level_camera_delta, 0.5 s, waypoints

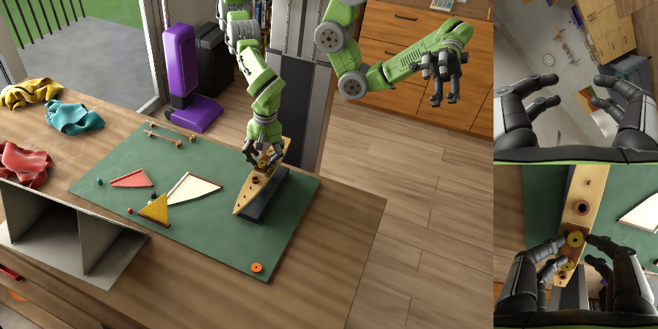R 55 778 845, 1 100 7, -98 0 18, 29, tips 18 -22 147, 18 23 147, -18 22 146, -18 -22 147. L 444 499 781, -45 9 -89, 48 86 -15, 46, tips 18 31 131, 18 -31 131, -18 -31 131, -18 31 131. Base. Camera 935, 1 69 72, 100 -1 0

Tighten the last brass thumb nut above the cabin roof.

R506500496500541500474t500515495i500479493m500480493r500520493 L500500500500500500499t500500500i500500500m500500500r500500500 B500500500
